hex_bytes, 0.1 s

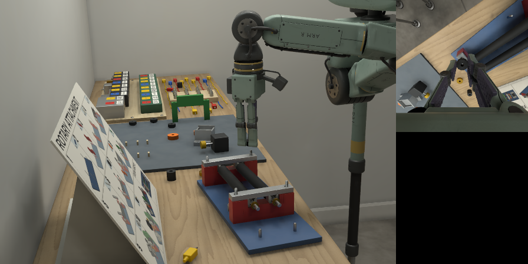R 100 371 1187, 0 100 0, -39 0 -92, 22. Base. Camera 483, -1 29 96, 100 5 0

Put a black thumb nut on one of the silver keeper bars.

803800809800800800DC2800800800
